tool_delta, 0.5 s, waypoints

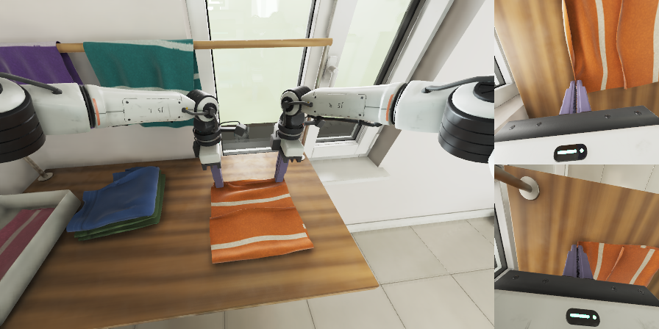R 105 443 430, -5 100 -1, 12 0 -99, 3. L -89 443 406, 5 100 1, 12 0 -99, 4. Base. Head 0 42. Camera 466, 0 67 74, 100 0 0

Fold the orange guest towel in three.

R501515452505498500497 L503515453505502500496 B500500500 E499500
